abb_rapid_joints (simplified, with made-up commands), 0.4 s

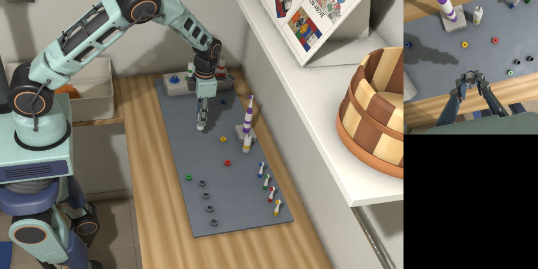R joints 4 43 27 101 -28 43 36, 516 135 132, 0 0 -100, 1 -100 0, 23. Torso joints 435. Base. Camera 204 -951 1132, 20 69 -69, 97 -22 6
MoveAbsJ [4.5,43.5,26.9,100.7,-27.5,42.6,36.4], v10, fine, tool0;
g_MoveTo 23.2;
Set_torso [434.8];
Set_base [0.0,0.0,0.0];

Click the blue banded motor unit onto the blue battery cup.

MoveAbsJ [-6.8,44.4,27.0,94.7,-25.5,47.2,44.4], v300, fine, tool0;
g_MoveTo 9.5;
Set_base [-0.2,0.0,0.0];
